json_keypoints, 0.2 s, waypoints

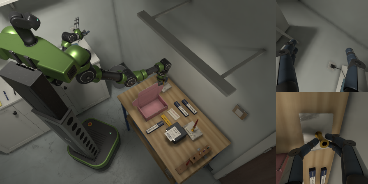R 583 -558 71, 27 -11 -95, 88 -37 30, 17, tips 0 -17 146, 12 16 146, -12 16 146. L 657 230 411, 97 26 2, 13 -41 -90, 126, tips 0 75 145, 12 -74 147, -12 -74 147. Base. Camera -420 -827 1467, 49 26 -83, 40 -91 -5
{"right": {"points": [550.3, -544.8, 185.9, 567.1, -551.6, 65.9, 599.2, -565.2, 76.7], "thumb": [0.0, -17.3, 145.6], "index": [11.5, 16.3, 146.2], "middle": [-11.5, 16.4, 146.4]}, "left": {"points": [541.1, 199.5, 408.4, 666.3, 200.3, 344.6, 647.9, 260.1, 476.7], "thumb": [0.0, 75.2, 145.4], "index": [11.5, -74.1, 146.5], "middle": [-11.5, -74.1, 146.5]}, "base": [0.0, 0.0, 0.000]}

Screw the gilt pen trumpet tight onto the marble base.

{"right": {"points": [548.0, -567.9, 186.6, 565.6, -563.9, 66.5, 599.4, -556.0, 77.3], "thumb": [0.0, -17.2, 145.6], "index": [11.5, 15.9, 146.1], "middle": [-11.5, 16.5, 146.3]}, "left": {"points": [541.2, 199.5, 408.4, 666.3, 200.4, 344.7, 647.9, 260.2, 476.7]}}
